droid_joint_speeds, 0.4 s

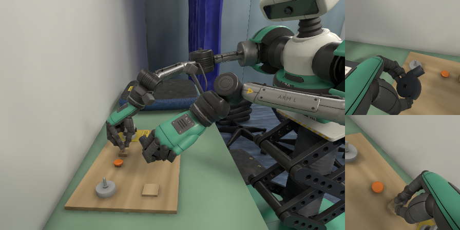R joints 100 10 -85 57 53 -64 54, 736 -1 53, 0 2 -100, 100 1 0, 3, tips 14 34 125, 23 50 125, 6 54 125, -10 40 60, -21 39 55. L joints 98 62 -80 110 53 -58 92, 643 185 124, 22 -45 -86, -91 -42 -1, 35, tips 15 -21 124, 24 -73 126, 6 -69 125, -10 -43 56, -22 -42 51. Torso joints 115. Camera 707 638 412, -20 -90 -39, -98 22 -2

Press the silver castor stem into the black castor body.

[-0.03, 0.08, 0.52, -0.05, 0.58, 0.00, -0.19, 1.00, 0.000, 0.000, 0.000, 0.000, 0.000, 0.000, 0.000, 0.000, 0.000, 0.000, 0.001, -0.003, -0.002, 0.000, -0.006, 0.00, 0.00, 0.00, -0.01, 0.00, 0.00, 0.00, 0.80, 0.000, 0.000, 0.000, 0.000, 0.000, 0.000, 0.000, 0.000, 0.000, 0.000, 0.000, 0.000, 0.000, 0.000, 0.000, 0.000]
